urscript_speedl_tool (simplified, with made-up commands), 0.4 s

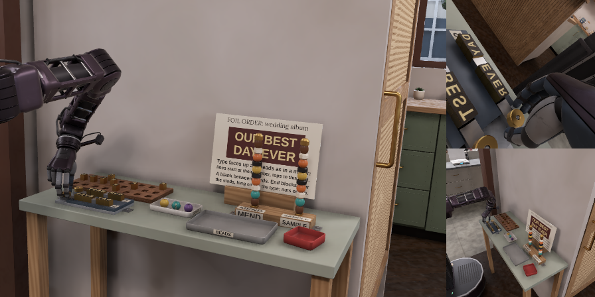R -403 432 1343, 0 100 0, -5 0 -100, 28, tips 12 19 105, 20 59 105, 5 60 105, -9 34 55, -18 33 50. Base. Camera 462, 1 21 98, 100 -5 0

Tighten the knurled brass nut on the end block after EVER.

speedl(in_tool([-0.002, 0.003, -0.002, 0.00, 0.00, 0.00]), a=5)
rq_move(241)
set_thumb([0.003, 0.032, -0.009])
set_index([-0.003, -0.030, -0.003])
set_middle([-0.001, -0.026, -0.005])
set_ring([0.000, 0.000, 0.000])
set_little([0.000, 0.000, 0.000])
set_base([0.000, 0.000, 0.000])
